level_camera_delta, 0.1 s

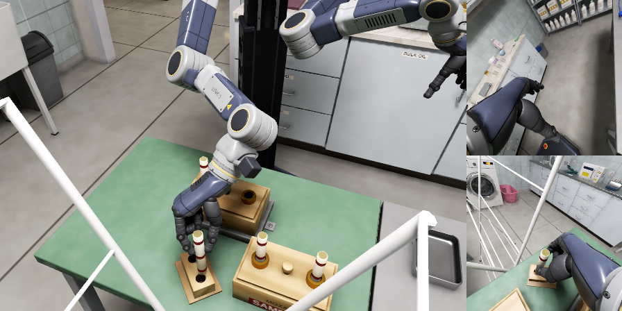R -59 551 372, 7 90 -43, -98 0 -17, 6, tips 15 32 124, 16 61 125, 7 45 63, -10 42 57, -21 41 52. L 502 427 716, -2 100 -4, -94 -3 -34, 96, tips 15 12 123, 21 -106 124, 4 -106 125, -13 -107 122, -28 -104 102. Base. Camera 682, 0 66 75, 100 -1 0

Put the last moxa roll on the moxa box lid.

R516472527500493500494t501508498i501493498m500500500r500501499l501499501 L500500500 B500500500
